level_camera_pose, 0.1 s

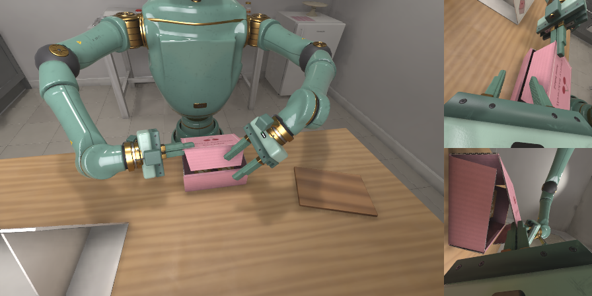R -67 376 415, 92 9 37, -9 -89 44, 1. L 47 385 364, -70 70 -15, -33 -12 94, 51. Base. Camera 491, 3 67 74, 100 -5 0
R483594354592509537491411544001 L512596341430570485467488594051 B500500500

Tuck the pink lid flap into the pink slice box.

R483594353593508537490410543000 L512597341430570487470487594051
